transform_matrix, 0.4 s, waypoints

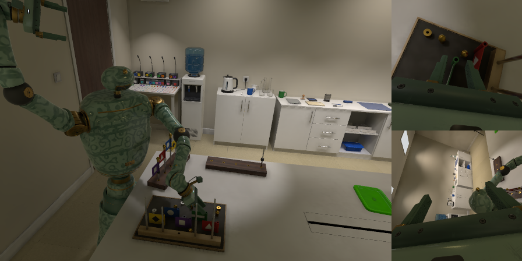R 208 -246 894, 25 95 -21, 46 -31 -84, 110. L 655 110 94, 45 47 -76, 72 -69 0, 37. Base. Camera 1275 -552 901, -66 63 -40, 68 73 3
right matrix: 0.855 0.456 0.249 0.208 -0.111 -0.307 0.945 -0.246 0.507 -0.836 -0.211 0.894; gripper: 0.110
left matrix: 0.528 0.722 0.447 0.655 0.552 -0.692 0.465 0.110 0.645 0.001 -0.764 0.094; gripper: 0.037
base: 0.000 0.000 0.000

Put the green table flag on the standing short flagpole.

right matrix: 0.855 0.456 0.249 0.208 -0.111 -0.306 0.945 -0.246 0.507 -0.835 -0.211 0.894
left matrix: 0.527 0.721 0.449 0.665 0.552 -0.693 0.464 0.122 0.646 0.003 -0.764 0.054
